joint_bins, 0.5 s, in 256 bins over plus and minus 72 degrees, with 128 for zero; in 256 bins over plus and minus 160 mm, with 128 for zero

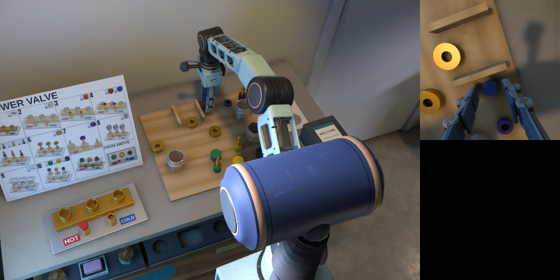R joints 13 59 19 54 -17 69 -81, 690 -58 52, 1 0 -100, 99 -10 1, 41. Torso joints 348. Base. Camera -262 390 1193, 55 -27 -79, -39 -92 5

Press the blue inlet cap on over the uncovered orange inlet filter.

128 129 128 128 128 127 128 77 128 128 128 128
